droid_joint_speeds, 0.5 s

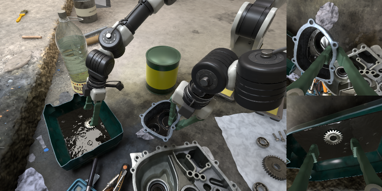R joints 50 19 4 59 -14 -44 37, 603 -520 76, 30 -16 -94, 46 89 0, 82. L joints 74 -17 -50 50 -46 -61 99, 521 -181 198, -3 -24 -97, -4 97 -24, 6. Torso joints 6. Camera 842 -76 664, -56 -40 -72, -58 81 0

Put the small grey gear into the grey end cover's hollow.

[0.32, -0.03, -0.10, -0.72, 0.13, 0.40, -0.13, 0.34, 0.00, 0.00, 0.00, 0.00, 0.00, 0.00, 0.00, 1.00, 0.000]
